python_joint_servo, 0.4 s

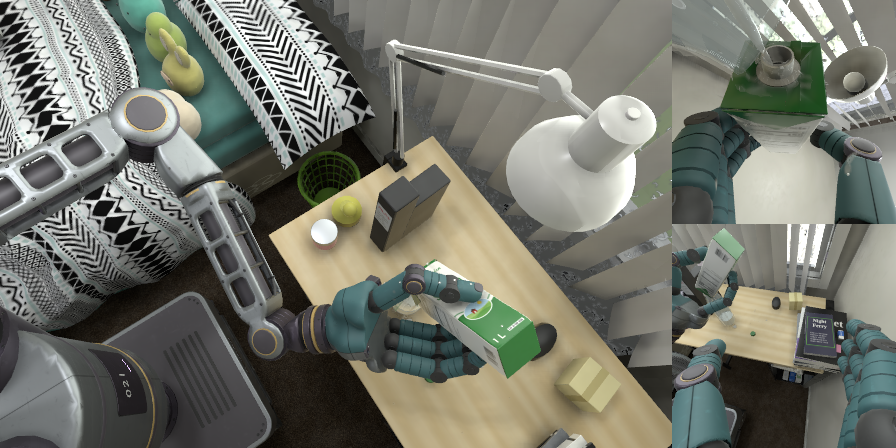R joints 33 -4 -26 128 69 44 -40, 516 -559 1088, 80 17 -57, 21 -98 1, 202, tips 0 -119 232, 37 116 235, 0 116 235, -37 116 235. L joints 21 94 50 110 -46 -74 153, 768 -283 1058, 80 -47 37, 6 68 73, 61, tips 0 44 232, 37 -39 234, 0 -46 234, -37 -47 235. Torso joints 19. Camera 537 -259 1778, 18 28 -94, 84 -55 0
right.servo_j([0.577, -0.066, -0.447, 2.235, 1.209, 0.765, -0.695])
right.gripper.move(0.202)
right.move_thumb(0.000, -0.119, 0.232)
right.move_index(0.037, 0.116, 0.235)
right.move_middle(0.000, 0.116, 0.235)
right.move_ring(-0.037, 0.116, 0.235)
left.servo_j([0.361, 1.632, 0.879, 1.914, -0.809, -1.290, 2.666])
left.gripper.move(0.061)
left.move_thumb(0.000, 0.044, 0.232)
left.move_index(0.037, -0.039, 0.234)
left.move_middle(0.000, -0.046, 0.234)
left.move_ring(-0.037, -0.047, 0.235)
torso.move(0.019)

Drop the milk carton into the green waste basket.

right.servo_j([0.577, -0.066, -0.447, 2.235, 1.210, 0.766, -0.696])
left.servo_j([0.349, 1.720, 0.900, 1.856, -0.890, -1.399, 2.696])
left.gripper.move(0.047)
left.move_thumb(0.000, 0.029, 0.228)
left.move_index(0.037, -0.033, 0.233)
left.move_middle(0.000, -0.035, 0.232)
left.move_ring(-0.037, -0.038, 0.233)
